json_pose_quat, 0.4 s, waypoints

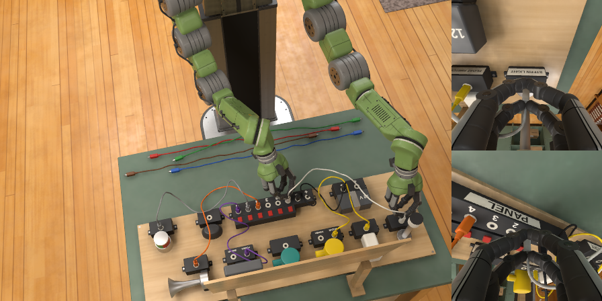R 598 -6 82, 39 22 -89, -50 87 0, 0, tips 18 -4 145, 18 5 146, -18 8 146, -18 -7 146. L 734 324 84, 37 0 -93, 0 100 0, 0, tips 18 3 145, 18 -5 147, -18 -9 147, -18 6 147. Base. Camera 1218 -197 1496, -49 3 -87, 19 98 -8
{"right": {"position": [0.598, -0.006, 0.082], "rotation": [0.222, -0.253, 0.940, 0.059], "gripper": 0.000, "thumb": [0.018, -0.004, 0.145], "index": [0.018, 0.005, 0.146], "middle": [-0.018, 0.008, 0.146], "ring": [-0.018, -0.007, 0.146]}, "left": {"position": [0.734, 0.324, 0.084], "rotation": [0.188, 0.000, 0.982, 0.002], "gripper": 0.000, "thumb": [0.018, 0.003, 0.145], "index": [0.018, -0.005, 0.147], "middle": [-0.018, -0.009, 0.147], "ring": [-0.018, 0.006, 0.147]}, "base": [0.000, 0.000, 0.000]}

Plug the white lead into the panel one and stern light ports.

{"right": {"position": [0.599, -0.006, 0.071], "rotation": [0.212, -0.253, 0.942, 0.058], "thumb": [0.018, 0.028, 0.122], "index": [0.018, -0.039, 0.108], "middle": [-0.018, -0.037, 0.110], "ring": [-0.018, 0.038, 0.108]}, "left": {"position": [0.734, 0.324, 0.073], "rotation": [0.179, 0.000, 0.984, 0.000], "thumb": [0.018, -0.029, 0.122], "index": [0.018, 0.041, 0.106], "middle": [-0.018, 0.038, 0.108], "ring": [-0.018, -0.040, 0.107]}}
